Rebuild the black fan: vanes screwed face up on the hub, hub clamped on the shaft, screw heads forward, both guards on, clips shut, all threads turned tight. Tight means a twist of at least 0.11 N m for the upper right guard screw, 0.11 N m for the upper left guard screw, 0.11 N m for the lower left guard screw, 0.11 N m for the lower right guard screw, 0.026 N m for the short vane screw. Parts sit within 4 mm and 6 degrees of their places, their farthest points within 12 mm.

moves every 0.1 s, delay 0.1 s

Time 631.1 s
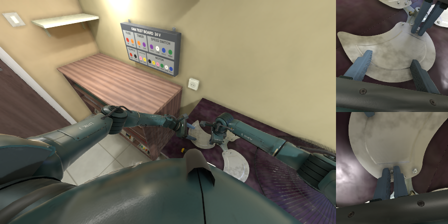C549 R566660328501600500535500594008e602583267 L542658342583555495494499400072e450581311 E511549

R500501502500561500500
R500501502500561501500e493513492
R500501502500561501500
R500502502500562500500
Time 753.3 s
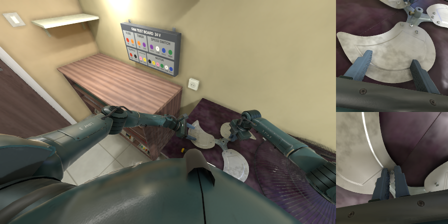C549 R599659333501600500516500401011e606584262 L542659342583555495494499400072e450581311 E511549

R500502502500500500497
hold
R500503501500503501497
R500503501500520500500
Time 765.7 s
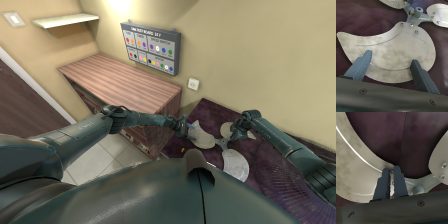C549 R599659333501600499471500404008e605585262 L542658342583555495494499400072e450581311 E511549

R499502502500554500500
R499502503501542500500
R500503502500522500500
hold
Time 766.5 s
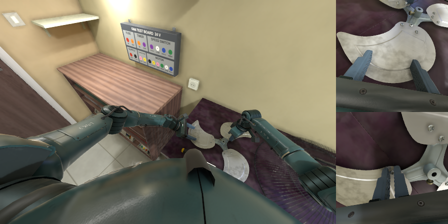C549 R599659333501600499413501451011e603587261 L542658342583555495494499400072e450581311 E511549

hold
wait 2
R500499501
R500496501
R501495501
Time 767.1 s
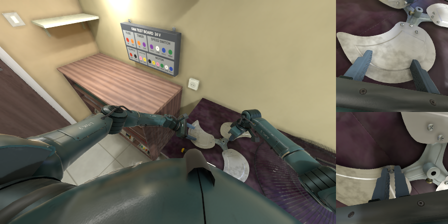C549 R598658333501600499413501451011e603587261 L542658342583555495494499400072e450581311 E511549

R501496502500496500504
R501498502500477500500
R500500502500457501500
R499501502499446501500
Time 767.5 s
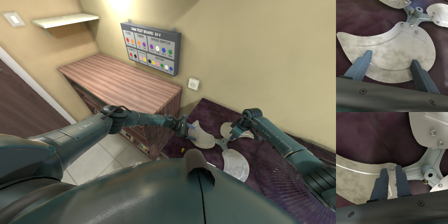C549 R598656333501600500426501433015e605586261 L542658342583555495494499400072e450581311 E511549

R497502502499443500500
R496502503500443500500
R495502503500444500500
R496502503499443500500
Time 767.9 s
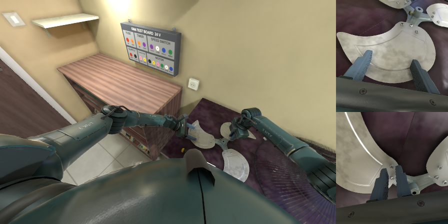C549 R597656334501600500498500400015e607583262 L542658342583555495494499400072e450580311 E511549

R495502503499443500500
R495502503499444501500
R495501504499444501500
R496502503500444500500
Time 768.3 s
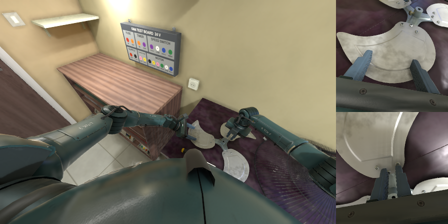C549 R595656335501600499572499430015e607581264 L542658342583555495494499400072e450580311 E511549

R497502503500443500500
R499502502499443501500
R499501503499444501500
R499502501500444500500
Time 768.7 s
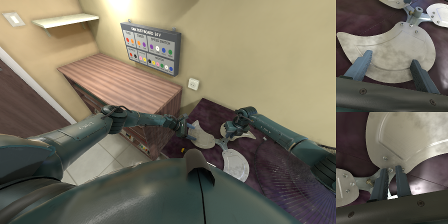C549 R593656335501600499600499506015e608578266 L542658342583555495494499400072e450581311 E511549

R500502501500447500500
R501501501499466501500
R501502501499487501500
hold
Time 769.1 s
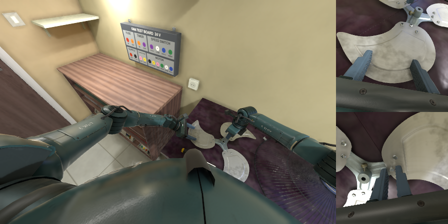C549 R593656335501600499579500561015e608576267 L542658342583555495494499400072e450581311 E511549

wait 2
R500502502
R499504502500500500500
R499506502
R500508502
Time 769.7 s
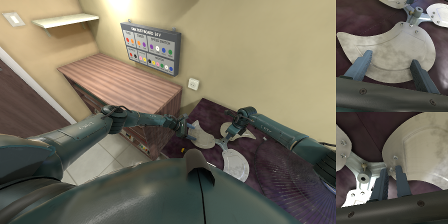C549 R593656335501600499579500562015e608576267 L542658342583555495494499400072e450581311 E511549

R501508502
R501508501
R501507501
R501502501
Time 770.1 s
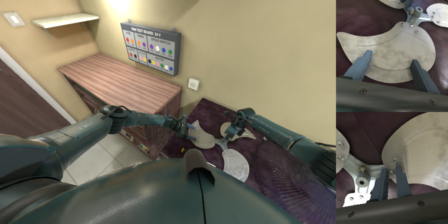C549 R593659336501600500579499562015e607577268 L542658342583555495494499400072e450580311 E511549

R500501501
hold
hold
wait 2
R499501503500500501496
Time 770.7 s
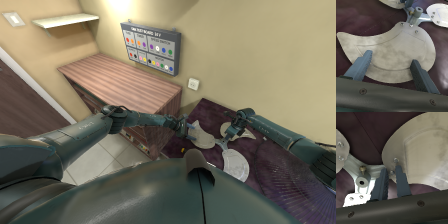C549 R593659335501600500579499562015e607577268 L542658342583555495494499400072e450581311 E511549

R498501505
R498501504500500500500
R499501501
R502501496
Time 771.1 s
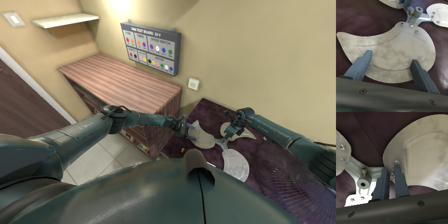C549 R592658336500600500579500562011e607577268 L542658342583555495494499400072e450581311 E511549

R506502493
R507502496
R505502503
R500501508
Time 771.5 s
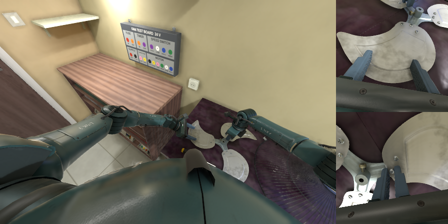C549 R594658334501600500579499562011e608577266 L542658342583555495494499400072e450581311 E511549

R496501510
R495501507
R496501501
R501502495
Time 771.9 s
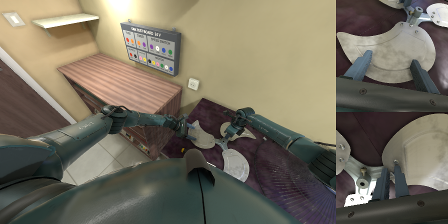C549 R592658337501600500579500562011e607577268 L542658342583555495494499400072e450581311 E511549

R506503493
R507503496
R505502502
R500501508
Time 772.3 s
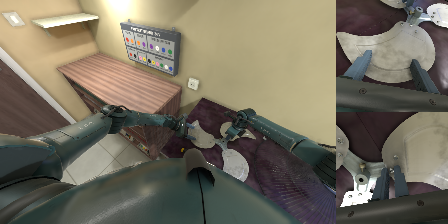C549 R594658334501600500579499562011e608577266 L542658342583555495494499400072e450581311 E511549

R496501510
R494501507
R496501501
R500502496
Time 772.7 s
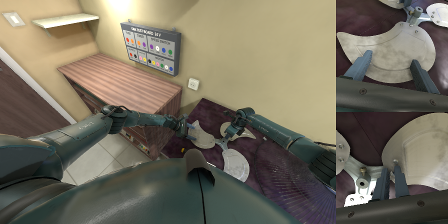C549 R592658336501600500579500562011e607577268 L542658342583555495494499400072e450581311 E511549

R505502493
R507502496
R506502502
R501502508
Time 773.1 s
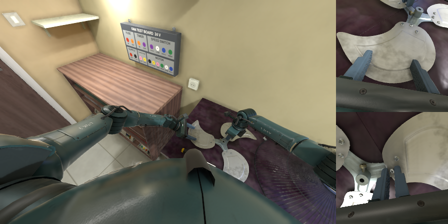C549 R593658334501600500579499562011e608577267 L542658342583555495494499400072e450581311 E511549

R496502510
R494501507
R496501501
R501502495
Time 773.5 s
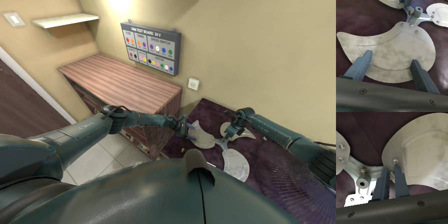C549 R592658337501600500579500562011e607577269 L542658342583555495494499400072e450581311 E511549

R505503493
R507502496
R505502502
R501502508
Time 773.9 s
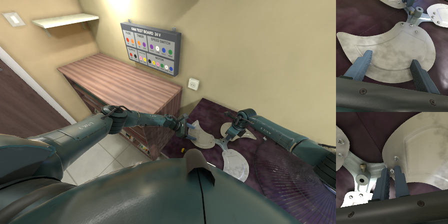C549 R593658334501600500579499562011e608577267 L542658342583555495494499400072e450581311 E511549

R496502510
R494501507
R496501501
R500502495
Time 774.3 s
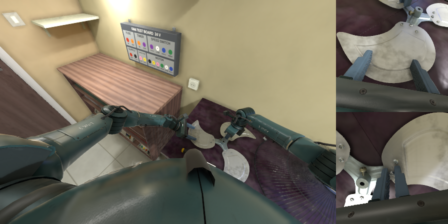C549 R592658336501600500579500562011e607577268 L542658342583555495494499400072e450581311 E511549

R505502493
R507502496
R505502502
R501502508
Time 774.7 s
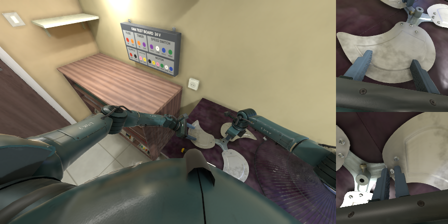C549 R593658334501600500579499562011e609577266 L542658342583555495494499400072e450581311 E511549

R496502510
R495502507
R496501501
R500501495
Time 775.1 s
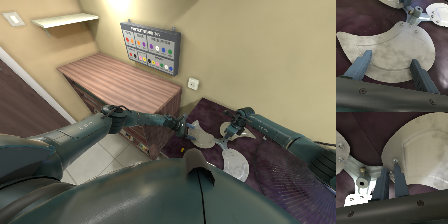C549 R593658337501600500579500562011e607577269 L542658342583555495494499400072e450581311 E511549

R505502493
R507502497
R505502502
R500502508
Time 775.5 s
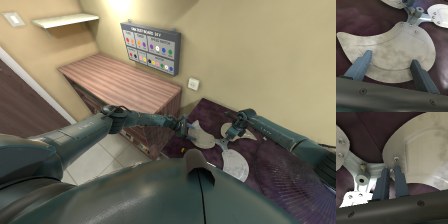C549 R593658334501600500579499562011e608577267 L542658342583555495494499400072e450581311 E511549

R497501510
R496501508
R498502503
R501502499
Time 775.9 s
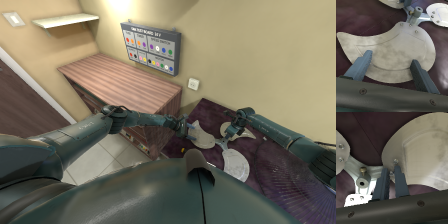C549 R593658336501600500579500562011e607577269 L542658342583555495494499400072e450581311 E511549

R503502497
hold
R501502500
hold
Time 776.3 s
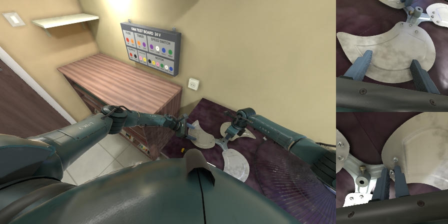C549 R593658336501600500579499562011e607577268 L542658342583555495494499400072e450581311 E511549

hold
R499502503
R497502505
R496502504
R498502501
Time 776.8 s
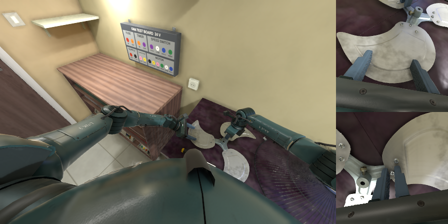C549 R592658336501600500579499562011e607577268 L542658342583555495494499400072e450581311 E511549

R502502496
R505502493
R507502496
R506502502
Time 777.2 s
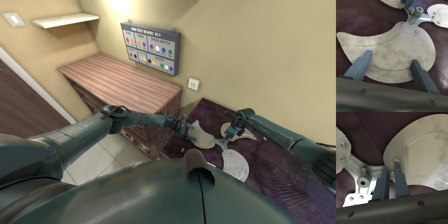C549 R593658335501600500579499562011e608577267 L542658342583555495494499400072e450581311 E511549

R501501508
R496501510
R494501507
R496502501
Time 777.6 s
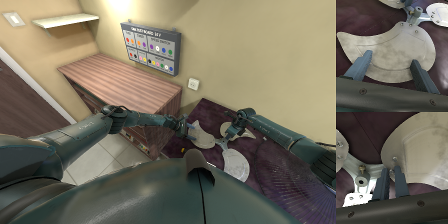C549 R593658336501600500579500562011e607577268 L542658342583555495494499400072e450581311 E511549

R501502496
R505502493
R506502496
R505502502
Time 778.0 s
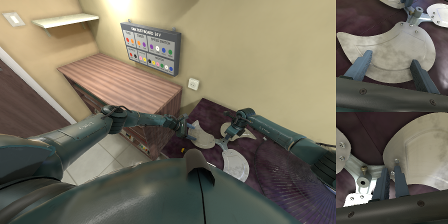C549 R593658335501600500579499562011e608577267 L542658342583555495494499400072e450581311 E511549

R501502508
R496502510
R495501506
R496501501
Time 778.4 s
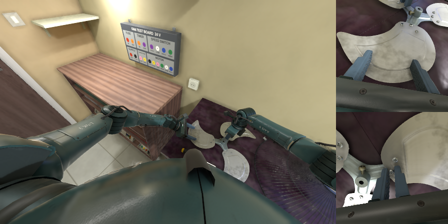C549 R593659336500600500579500562011e607577269 L542658342583555495494499400072e450581311 E511549

R500502495
R505502493
R507502496
R506502502
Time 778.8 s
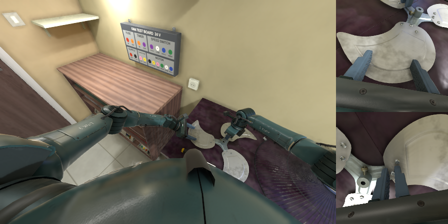C549 R592658335501600500579499562011e608577267 L542658342583555495494499400072e450581311 E511549

R500502508
R496502510
R495502507
R496502501
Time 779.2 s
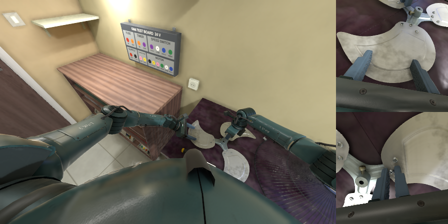C549 R593659336500600500579500562011e607577268 L542658342583555495494499400072e450581311 E511549

R500501495
R505502493
R507502497
R506502502
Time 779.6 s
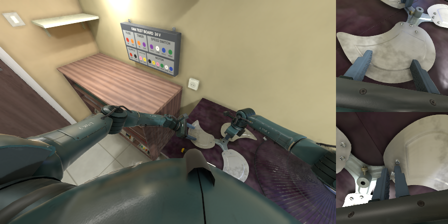C549 R593658335501600500579499562011e608577267 L542658342583555495494499400072e450581311 E511549

R501501508
R496501510
R495501507
R496502501
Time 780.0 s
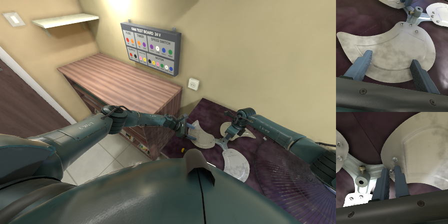C549 R593658336501600500579500562011e607577269 L542658342583555495494499400072e450581311 E511549

R500502495
R505502493
R507502496
R506502502
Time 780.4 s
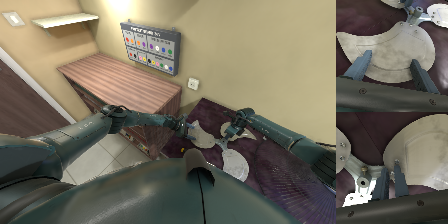C549 R593658335501600500579499562011e608577267 L542658342583555495494499400072e450581311 E511549

R500502508
R496502510
R495502507
R496501500
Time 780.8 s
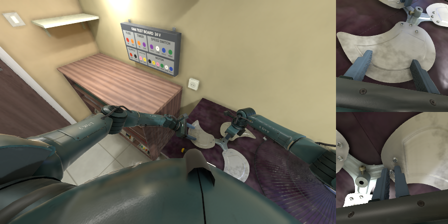C549 R593659336500600500579500562011e607577269 L542658342583555495494499400072e450581311 E511549

R500501495
R505502493
R507502497
R505502502
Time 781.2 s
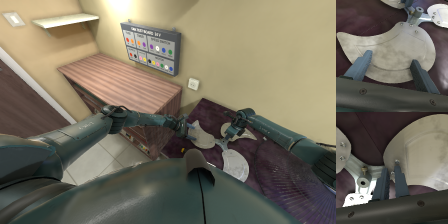C549 R593658335501600500579499562011e608577267 L542658342583555495494499400072e450581311 E511549

R500502508
R496501510
R496501507
R498502503
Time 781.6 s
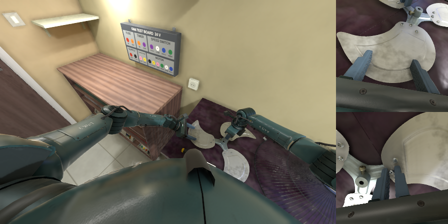C549 R593658336501600500579500562011e607577269 L542658342583555495494499400072e450581311 E511549

R500502499
R502502497
R503502498
R502502500
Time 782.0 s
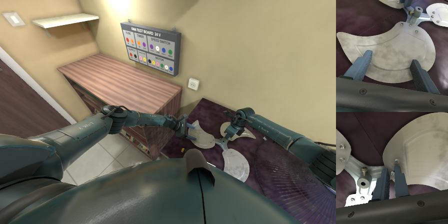C549 R593658336501600500579499562011e607577268 L542658342583555495494499400072e450581311 E511549

hold
hold
R501503501
hold
hold
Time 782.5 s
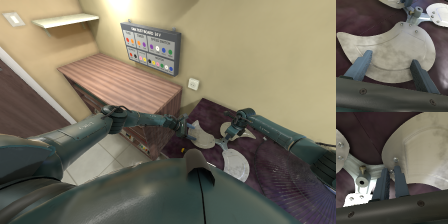C549 R593659336501600500579499562011e607577268 L542658342583555495494499400072e450581311 E511549

hold
R501503501500500500496
hold
hold
R501502501499500500497
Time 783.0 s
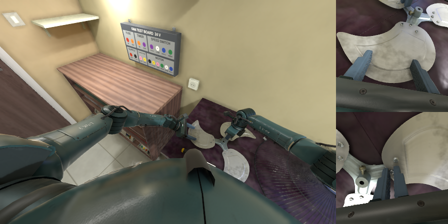C549 R593659336501600500579499562008e607577268 L542658342583555495494499400072e450581311 E511549

hold
hold
R500502502500508500500
R500502502500528500500
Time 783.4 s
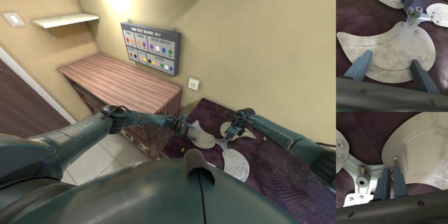C549 R593659336501600500579499562008e607577268 L542658342583555495494499400072e450581311 E511549

R500502502500545500500
R501502501500551501500
R501502502500552501500
R501502502500553500500
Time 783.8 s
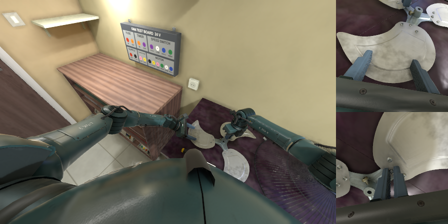C549 R593659336501600500599499512008e607578267 L542658342583555495494499400072e450581311 E511549

R501502502500546500500
R501502502500525500500
R501502502500508500500
hold
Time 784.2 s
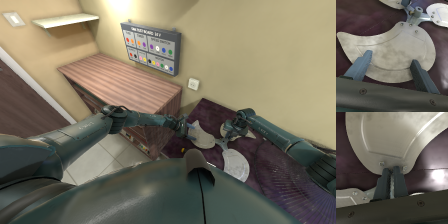C549 R593659336501600500589499454008e606580266 L542658342583555495494499400072e450581311 E511549

hold
R501502502500499501503
hold
R501502501499500500500
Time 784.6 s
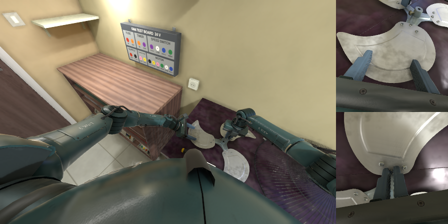C549 R593659336501600500588500453009e606580266 L542658342583555495494499400072e450581311 E511549

hold
hold
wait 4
R500503501
hold
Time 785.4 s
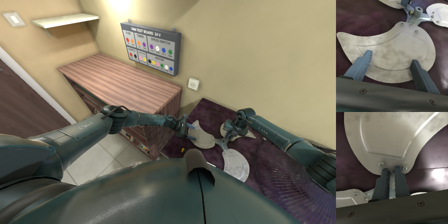C549 R593659336501600500588499453011e606580267 L542658342583555495494499400072e450581311 E511549

hold
hold
R500502501500496500500
R500502501500478500500
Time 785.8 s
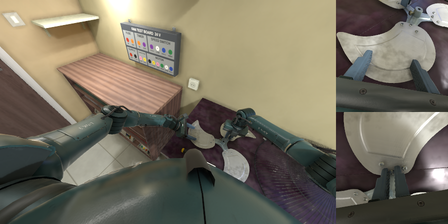C549 R593659336501600500588499453011e606580267 L542658342583555495494499400072e450581311 E511549

R500502501500458500500
R501502502500447501500
R501502502500444501500
R501502502500444500500
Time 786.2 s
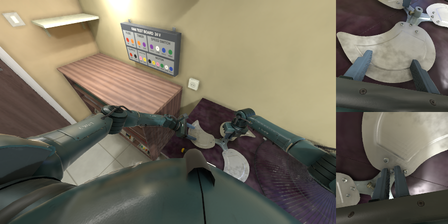C549 R593659335501600500600499502011e607579267 L542658342583555495494499400072e450581311 E511549

R501502502500445500500
R501502502500445500500
R501502501500444500500
R501502501500445500500
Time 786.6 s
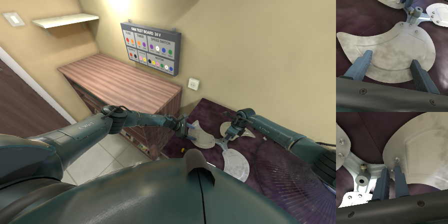C549 R593659336501600500575499566011e608576268 L542658342583555495494499400072e450581311 E511549

R500502501499445500500
R501502501499445500500
R500502501500445500500
R501502501500445500500
